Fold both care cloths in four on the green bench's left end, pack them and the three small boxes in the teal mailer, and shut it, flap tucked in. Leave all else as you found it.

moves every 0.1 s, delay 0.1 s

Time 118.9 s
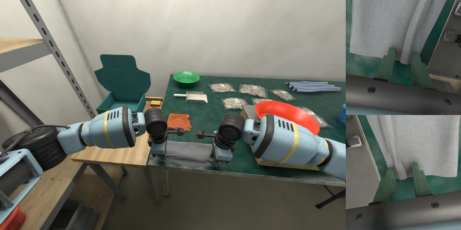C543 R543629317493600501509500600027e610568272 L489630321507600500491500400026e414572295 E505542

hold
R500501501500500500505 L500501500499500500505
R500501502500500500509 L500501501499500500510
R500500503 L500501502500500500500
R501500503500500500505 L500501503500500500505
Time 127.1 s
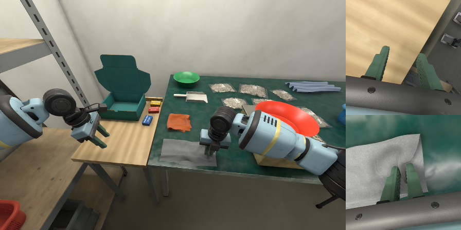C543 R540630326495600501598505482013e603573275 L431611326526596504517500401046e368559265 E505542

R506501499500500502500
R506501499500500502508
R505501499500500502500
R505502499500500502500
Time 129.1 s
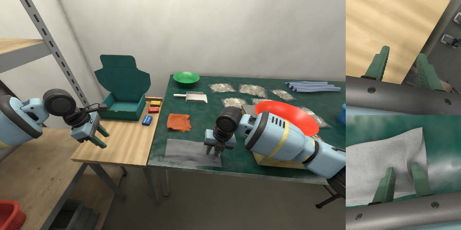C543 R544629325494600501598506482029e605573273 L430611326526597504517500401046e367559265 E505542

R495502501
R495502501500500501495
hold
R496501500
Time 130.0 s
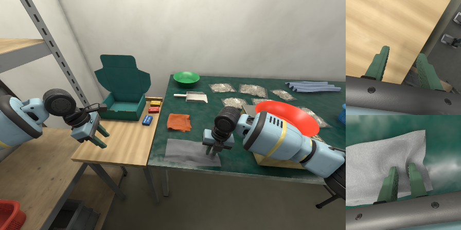C543 R543629325493600501598507482018e604573274 L430611326526597504517500401046e367559265 E505542

R496502501
R495501501500499501497
R495502501
R496501500500500501495
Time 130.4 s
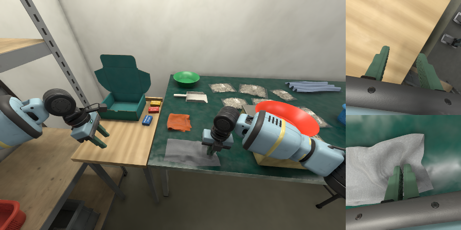C543 R542630326493600501598507483005e604572275 L431611326526597504517500401046e367559265 E505542

R496501500
R496501500500500501500
hold
hold
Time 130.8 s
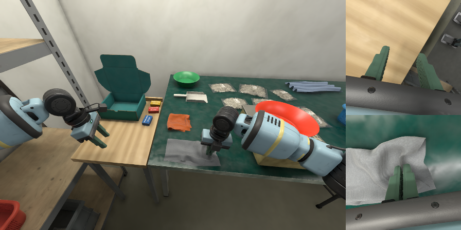C543 R541629326492600501598508482003e603572275 L430611326526597504517500401046e367559265 E505542

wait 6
R501501500500500501510
R502501500
R503501499
R504501499500500500507
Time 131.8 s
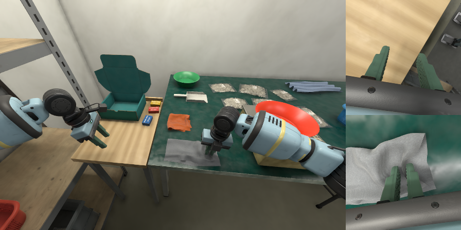C543 R541629326491600501598509482012e604573274 L431611326526596504517500401046e368559265 E505542

R505501499
R505502499500500500507
R505501499
R505502499499500499508
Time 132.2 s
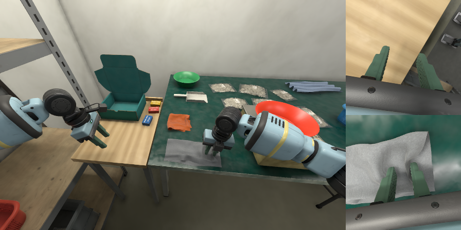C543 R543629325491600501598509483025e606572273 L431611326526596504517500401046e368559265 E505542

R505502499
R505502499
R504502500500500498500
R503502500500500496500
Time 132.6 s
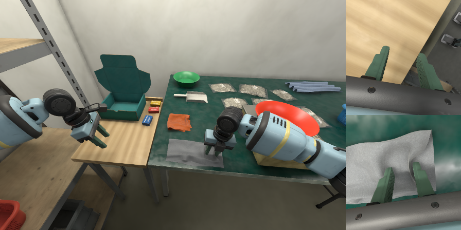C543 R544629325492600501598508483032e606572273 L431611326526597504517500401046e368559265 E505542

R502502500500500495500
R502502500499500495505
R503502500
R503501500500500499510
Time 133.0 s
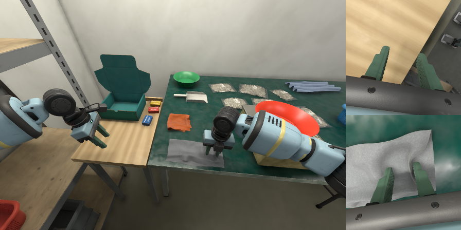C543 R544630325498600500598502483037e604572275 L431611326526597504517500401046e368559265 E505542

R503501500
R503502500500500500505
R504502499
R504502499
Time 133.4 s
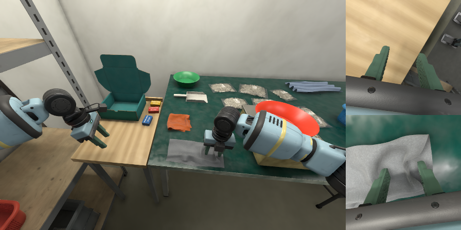C543 R545630325498600500599502483047e605572274 L431611326526596504517500401046e368559265 E505542

hold
R503502500
hold
hold
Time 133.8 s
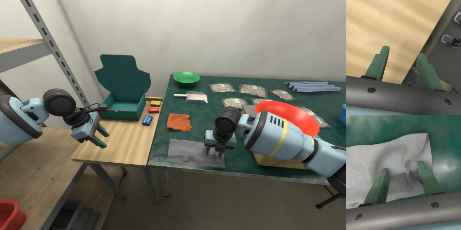C543 R546630325498600500599502483047e605572274 L431611326526596504517500401046e368559265 E505542

R501502500500501499495
R500502500500501499490
R499502500500500500500
R499502500500500500496
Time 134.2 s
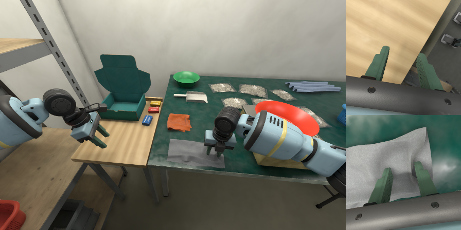C543 R546630325499600500598501482037e605572274 L430611326526597504517500401046e367559265 E505542

R498502500
R498502500500500500495
hold
R499502500499500499496
